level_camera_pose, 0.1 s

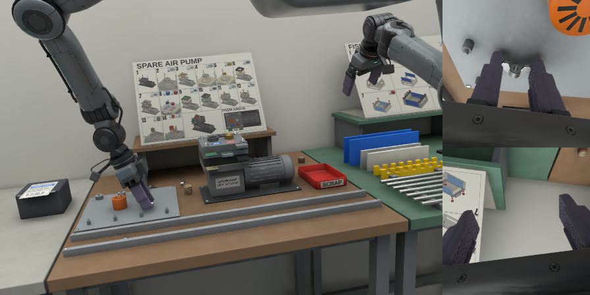R 429 133 1179, -2 79 61, -91 23 -34, 94. L -242 382 966, 35 94 2, -6 0 100, 33. Base. Camera 1268, -2 24 97, 100 9 0
R607533545498579561409523466094 L439596492535594502494500600033 B500500500

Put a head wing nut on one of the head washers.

L439589492535594505497496600025
